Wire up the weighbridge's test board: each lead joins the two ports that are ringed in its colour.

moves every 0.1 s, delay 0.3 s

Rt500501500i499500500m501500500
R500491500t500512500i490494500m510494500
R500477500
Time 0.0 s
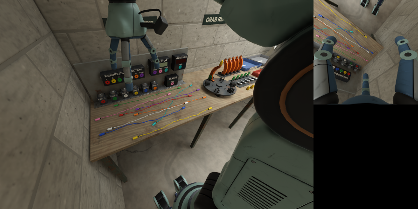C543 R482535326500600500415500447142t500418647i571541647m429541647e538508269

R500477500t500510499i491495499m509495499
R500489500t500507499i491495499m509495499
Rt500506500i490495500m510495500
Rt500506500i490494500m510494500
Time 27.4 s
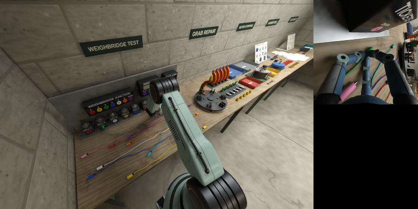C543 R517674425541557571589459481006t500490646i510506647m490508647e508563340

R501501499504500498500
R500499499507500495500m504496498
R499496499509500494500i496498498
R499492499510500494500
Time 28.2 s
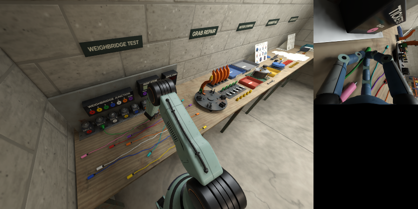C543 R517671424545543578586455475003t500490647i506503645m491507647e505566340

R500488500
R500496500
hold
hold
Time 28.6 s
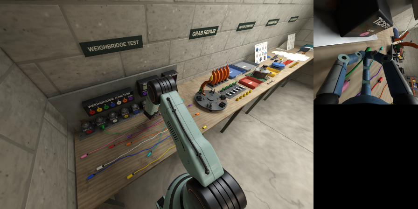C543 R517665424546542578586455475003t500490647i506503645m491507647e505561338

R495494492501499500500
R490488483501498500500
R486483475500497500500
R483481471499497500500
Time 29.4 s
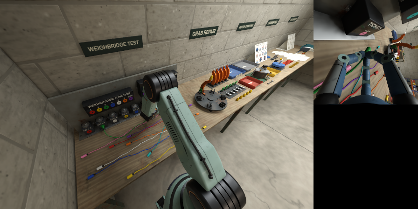C543 R510656413542542581587455479003t500490647i506503645m491507647e503552331

R472473462500493500500t500505498
R469473463500492500500
R466474465500490500500
R463475468500488500500
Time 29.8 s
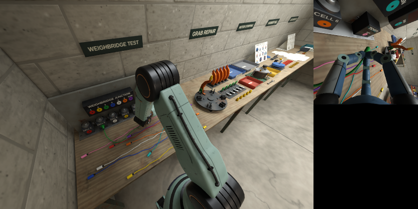C543 R499644396534543584588455487002t500490646i506503645m491507647e500539319

R460477472500487500500
R457479475499485500500
R455481477499483500500t500504498i498499499m505495497
R455483479500482500500t500505498i497498499
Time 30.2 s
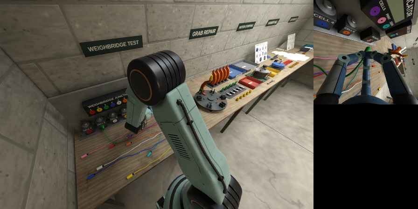C543 R484633382520542588589455502002t500491647i506503645m491507647e500528304

R455487479500482500500i497498498
R455490478500481500500
R458494477501480500500i496498498m506494497
R460496476501480500500
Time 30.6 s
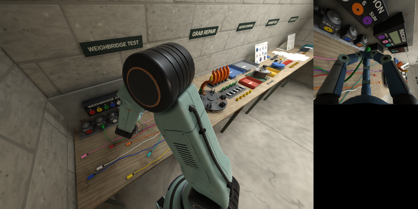C543 R461624370494543590585455527002t500491647i506503645m491507647e502522293

R462499474500481500500
R464502476500482501500
R465504482500483501500
R468505491500485500500
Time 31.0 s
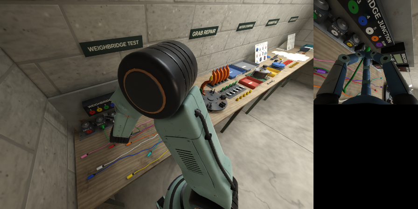C543 R444622361472542586576454547002t500491647i505503645m492507647e501520289

R472505503500488500500
R478505513500492500500
R483503516500495501500
R489502514500497501500
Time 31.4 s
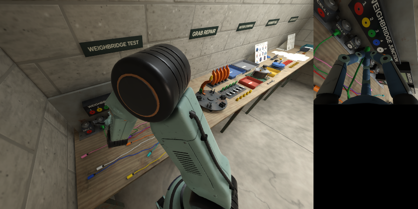C543 R428624355451542577562454564002t500490647i505503645m492507647e498522290

R495501508i497498499m505495497
Rt500504498i498499499m504495497
hold
hold
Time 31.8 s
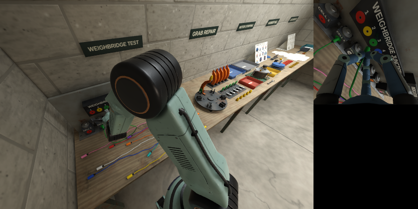C543 R423625360447542574559455567002t500490647i505503645m492507647e496525293

Rt500505498
R499500501
R498500503501501501500
R497501505502503501500
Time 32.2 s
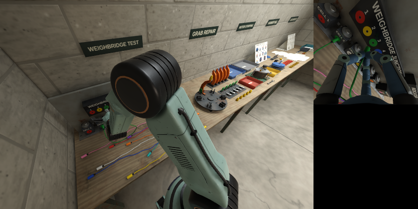C543 R423626360447542574559455567002t500490647i505503646m492507647e496525293

R496501507503504502500
R496501508503504502500
R496501509503504502500
R495500509502504501500
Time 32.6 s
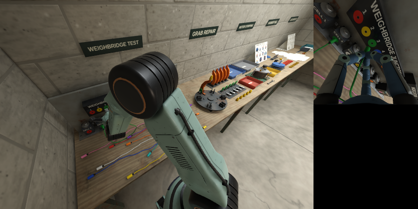C543 R421626362449539577562454564002t500491647i505503646m492507647e494527294

R495500509
R495500508
R496500507
R497500505
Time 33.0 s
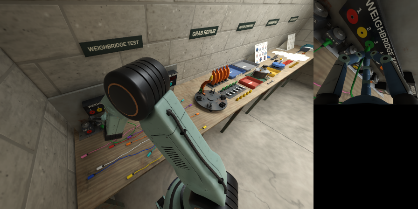C543 R420626366452536580566454560002t500491647i505503646m492507647e491529295

R498500503
hold
hold
Ri497498499m506495497
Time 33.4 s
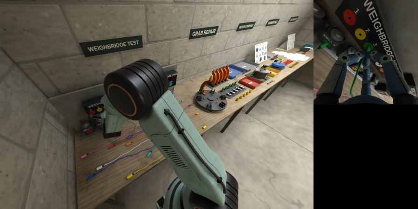C543 R418626368452536580566453560002t500491647i505503645m492507647e490530296

R499501502504500502500t500507496i494497497m508493495
R498502504511499506500t500508496m509493495
R497503505515499509500
R497503505516498510500t500506497i496497497m507494496
R495502507513498508500
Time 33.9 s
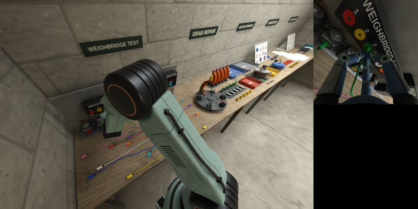C543 R418626369452531582566452558001t500491647i505503645m491507647e488533298

R493501509
R492499511503500502500
R492500513t500507497i498498499m510492494
R491500514
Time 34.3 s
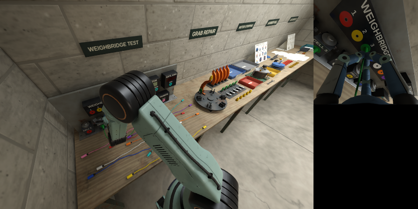C543 R418626370448511584571450550000t500491647i503502644m491507647e482540301

hold
R493501512
R496501508
R498501504
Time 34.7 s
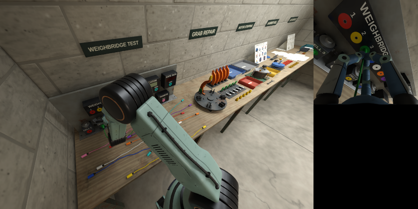C542 R416626371448509585571450549000t500491646i502501642m490508647e481541303

R500501502
R501501500
R502501498
hold
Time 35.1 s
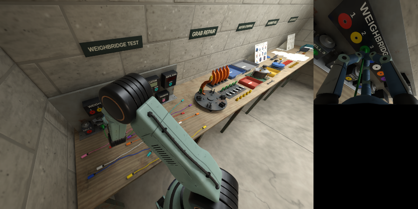C543 R417626370448509585571450549000t500491647i502502643m490508647e481541302

R501500499t500506497i500499500m507494496
hold
Rt500507497i499499500
Ri498498499m508493495
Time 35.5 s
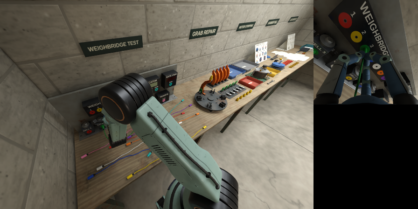C543 R418626369448508585571450549000t500490647i502502643m491507647e482541301

Rt500506497i500499500m507494496
Rt500498498i507503501m500498497
Rt500490499i515507503m492502499
Rt500488500i517508503m490504500
Rm489505501
Rt500495500m494503500
Ri502502500m498501500
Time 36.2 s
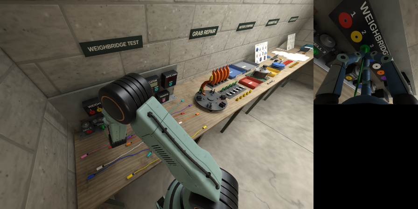C543 R418626369448508585571450549012t500485646i510506645m488508646e482541301

hold
R501497498
R503491494
R506484489
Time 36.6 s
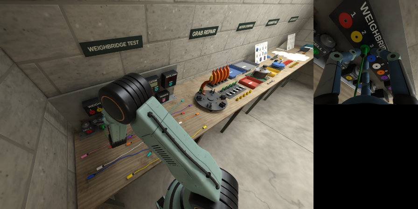C543 R418626369448508585571450549029t500477646i519511647m480511647e482541301

R510479484500499500500
R510478483498495499500
R509482483497490498500
R507490485496486497500
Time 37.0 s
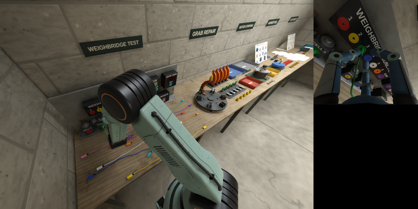C543 R420621366447508585571450549029t500477646i519511646m480511647e484537299

R503497488495483496500
R499500490495482495500
R497503490495482494500
R495505489496483494500
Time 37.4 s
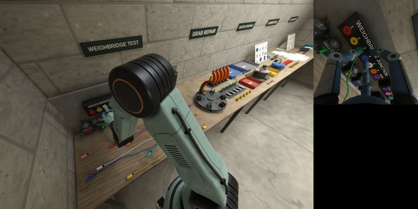C543 R423615358435514574561451563029t500477646i519511646m480511647e494527295

R492508489496483495500
R489512488496482494500
R486515487497482494500
R483519485497482494500
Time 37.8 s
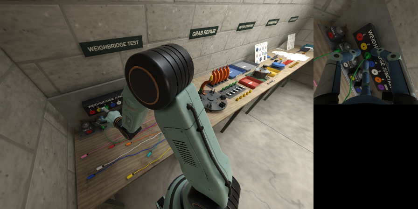C543 R420618352418526551535452580029t500477646i519511646m480511647e502523298

R479523483497482493500
R478525483498483493500
R477527482499482494500
R478529482499482494500
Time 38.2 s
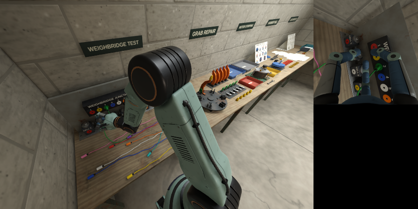C543 R414625346411534531512453588029t500477646i519511646m480511647e502525301

R478531482499482494500
R478531482500483494500
R479533482500483494500
R480535481500483494500
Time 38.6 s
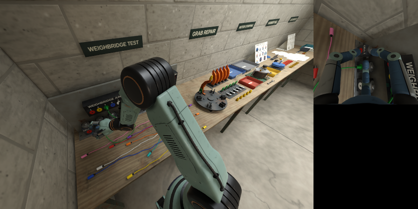C543 R404637337410543506484455588029t500477646i519511646m480511647e495533306

R482536481501483494500
R487535481501484495500
R495531482501486496500
R500527483501489497500
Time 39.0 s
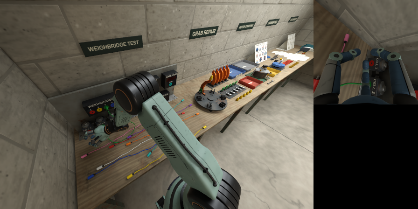C543 R395654327417552481455458579029t500477646i519511646m480511647e484547312

R503521486501492497500
R504513491501495498500
R502505497
R501502499
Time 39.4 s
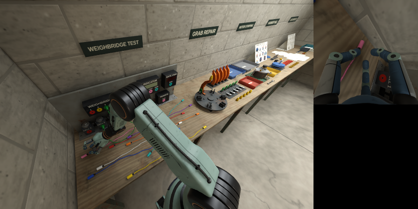C543 R394665320423556469442459570029t500477646i519511646m480511647e479555314

hold
R500500500
R496500499
R491502496
R485504493
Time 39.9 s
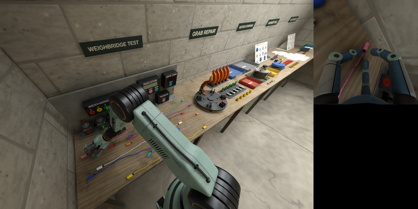C543 R395668319425557467439459568029t500477646i519511646m480511647e478557314

R481504492500499500500
R482507492
R487511494
R491512496
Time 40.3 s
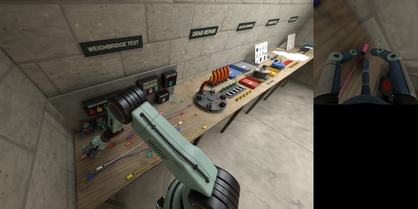C543 R391669317425557467439459568029t500477646i519511646m480511647e476558313

R495511498
R498508500
hold
Rt500497502
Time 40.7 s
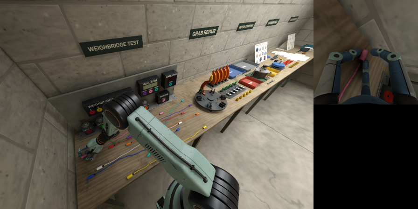C543 R385673314425557466439459568028t500479646i519511646m481512646e472564312

Rm498498500
Rt500495503m497498501
Rt500501502i496497500m502496500
hold
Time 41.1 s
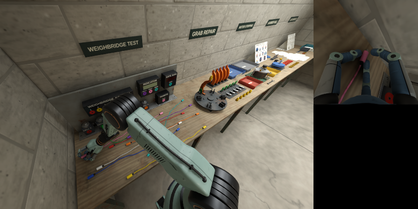C543 R384673314425557466439459568026t500481645i519511646m482513646e471564312

Rt500502501m503496500
Rt500502501i496498500m502496500
Rt500498501i499500500m499498500
Rt500501500i496498498m502496498
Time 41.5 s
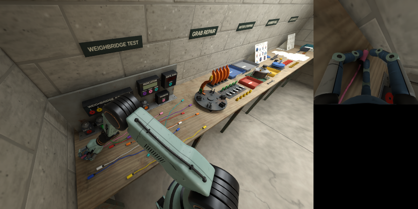C543 R384674314425557466439459568018t500485645i516509647m485511646e471564312

Rt500503498i492496496m506493496
Rt500505498i491494495m509492495
R500502501499500502500i493496496
R501500501497500506500i496497498
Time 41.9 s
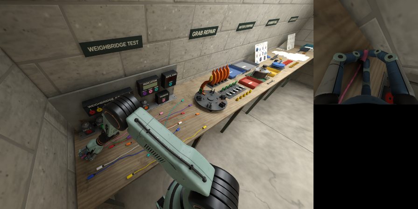C543 R384674314425557466439459568013t500486645i512507645m487510646e471564312

R501497501496500510500t500505498i498499499
R501494501496500511500
R501491501497500509500t500504498i502502501m503494498
R501488500
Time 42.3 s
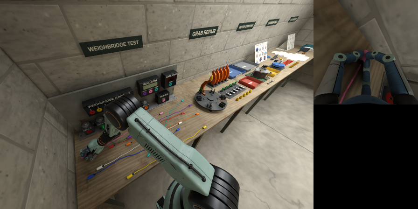C543 R385673314421549464442457569008t500486645i506503642m488510645e472567314

R501484500
R500481500t500503499m502495499
R500484500t500502499i502501501m501496499
hold
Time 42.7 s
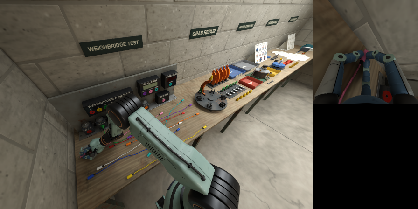C543 R385669314417542463446454570010t500486645i508505643m488509645e473567315

R500498500
hold
hold
R511496501499504500500
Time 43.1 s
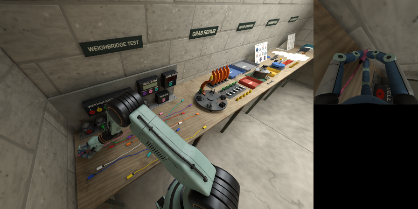C543 R385664315417542463445455570012t500485646i509506644m486509646e474562314

R522491502499508500500
R530487502500511500500
R533486503500513500500
R535485504500515500500
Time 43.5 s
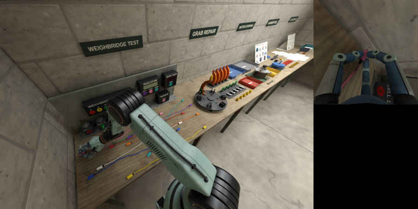C543 R388663315416542466448455573012t500485646i510506644m486509646e475561314

R535485505500517500500t500503499i499499500m504497498
R533484506500518500500t500504498i498499499m505497497
R529485507500519500500t500505498i497498499m506496497
R525486507500519500500t500506497i497498498m507495496
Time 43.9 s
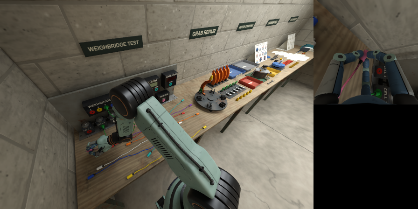C543 R404655318410542488468455583012t500485646i510506644m486509646e483546311

R520488508500519500500t500507497i496498498m507494496
R517489509500519500500i497498498
R513490508500519500500m508493496
R511490509500519500500
